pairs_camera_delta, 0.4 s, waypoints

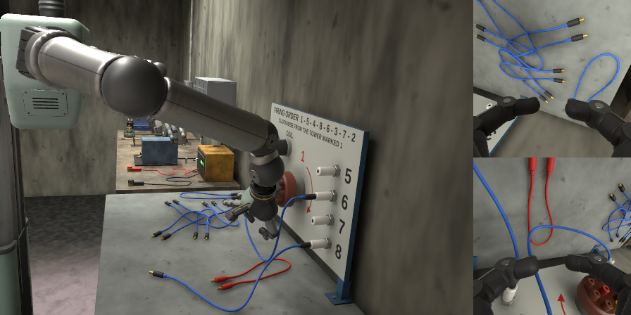R 51 179 1028, -5 66 75, -62 -61 50, 24, tips 0 -22 129, 23 102 130, 0 20 131, -23 101 131. L -254 -57 1663, 23 97 -5, -26 11 96, 24, tips 0 22 129, 23 -103 129, 0 -20 130, -23 -103 129. Base. Camera 602, 6 -97 -23

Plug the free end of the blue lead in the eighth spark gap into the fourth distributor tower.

R: position x=-97 y=-7 z=+0 rotation rx=-3.9 ry=-25.3 rz=-15.8 grip=+1 thumb thumb_x=+0 thumb_y=-1 thumb_z=+0 index index_x=+0 index_y=+0 index_z=+0 middle middle_x=+0 middle_y=+1 middle_z=+0 ring ring_x=+0 ring_y=+2 ring_z=-2 | L: position x=+1 y=+1 z=+1 rotation rx=+0.0 ry=+0.0 rz=+0.1 grip=-1 thumb thumb_x=+0 thumb_y=+0 thumb_z=+0 index index_x=+0 index_y=+0 index_z=+0 middle middle_x=+0 middle_y=+0 middle_z=+0 ring ring_x=+0 ring_y=+0 ring_z=+0 | base forward=+0 left=+0 turn_left=+0.0
